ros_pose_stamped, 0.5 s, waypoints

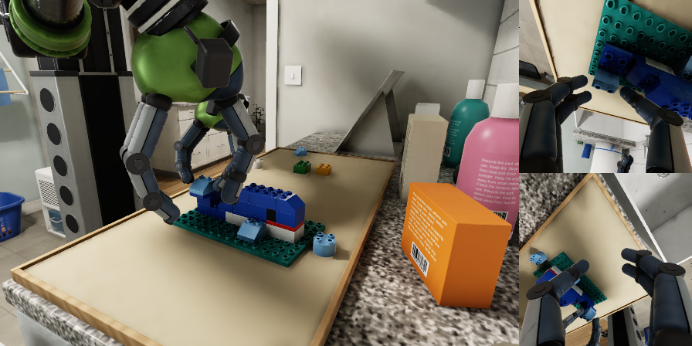R 613 -399 145, 0 0 -100, -55 -83 0, 43, tips 0 -31 145, 12 29 147, -12 30 146. L 478 -221 86, -6 -41 -91, 98 13 -13, 40, tips 0 28 145, 12 -32 146, -12 -26 145. Base. Camera 788 -609 251, -45 84 -30, 88 47 0
right_pose: {position: {x: 0.6132, y: -0.3991, z: 0.1448}, orientation: {x: -0.958, y: 0.288, z: -0.002, w: 0.000}}
right_gripper: {position: 0.0435}
right_thumb: {thumb_x: 0.0000, thumb_y: -0.0310, thumb_z: 0.1451}
right_index: {index_x: 0.0115, index_y: 0.0293, index_z: 0.1466}
right_middle: {middle_x: -0.0115, middle_y: 0.0299, middle_z: 0.1464}
left_pose: {position: {x: 0.4778, y: -0.2211, z: 0.0864}, orientation: {x: 0.634, y: 0.743, z: -0.181, w: 0.111}}
left_gripper: {position: 0.0403}
left_thumb: {thumb_x: 0.0000, thumb_y: 0.0284, thumb_z: 0.1447}
left_index: {index_x: 0.0115, index_y: -0.0319, index_z: 0.1464}
left_middle: {middle_x: -0.0115, middle_y: -0.0260, middle_z: 0.1454}
base: {forward: 0.0000, left: 0.0000, turn_left: 0.000}

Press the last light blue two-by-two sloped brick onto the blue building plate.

right_pose: {position: {x: 0.6138, y: -0.3995, z: 0.1440}, orientation: {x: -0.958, y: 0.288, z: -0.002, w: 0.000}}
right_gripper: {position: 0.0436}
right_thumb: {thumb_x: 0.0000, thumb_y: -0.0312, thumb_z: 0.1451}
right_index: {index_x: 0.0115, index_y: 0.0296, index_z: 0.1467}
right_middle: {middle_x: -0.0115, middle_y: 0.0307, middle_z: 0.1464}
left_pose: {position: {x: 0.4832, y: -0.1464, z: 0.1130}, orientation: {x: 0.591, y: 0.790, z: -0.144, w: 0.075}}
left_gripper: {position: 0.0427}
left_thumb: {thumb_x: 0.0000, thumb_y: 0.0303, thumb_z: 0.1457}
left_index: {index_x: 0.0115, index_y: -0.0299, index_z: 0.1464}
left_middle: {middle_x: -0.0115, middle_y: -0.0287, middle_z: 0.1455}
base: {forward: 0.0000, left: 0.0002, turn_left: 0.000}
